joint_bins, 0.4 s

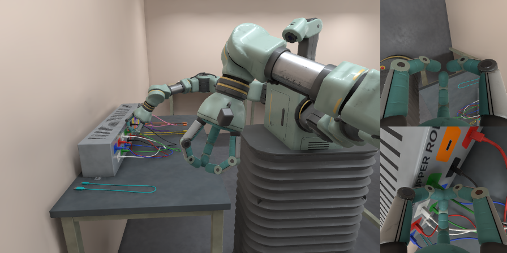R joints 97 43 -104 78 -127 65 32, 712 -322 105, 59 -4 -81, -80 9 -59, 0, tips 0 -6 132, 6 3 133, -6 3 133. L joints 132 73 -101 120 -129 124 21, 420 410 269, 36 13 -93, 87 32 38, 12, tips 0 14 132, 12 -7 132, -12 -7 133. Torso joints 278. Base. Camera 459 828 487, -4 -95 -30, -100 4 -2

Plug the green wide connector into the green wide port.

130 133 127 139 123 130 134 39 128 115 134 145 139 138 111 138 137 129 129 128 129 128 129 128 23 128 128 128 128 128 128 128 128 128 128 128 128 128
